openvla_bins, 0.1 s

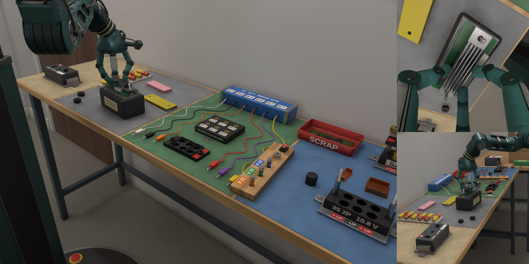R -268 -170 1027, -1 88 48, -72 33 -61, 35, tips 0 -29 153, 21 12 152, -22 12 152. Base. Camera 1272, 2 -87 -49

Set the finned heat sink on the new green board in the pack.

128 128 128 128 128 128 65 128 128 128 129 129 129 128 129 128 128 128 128
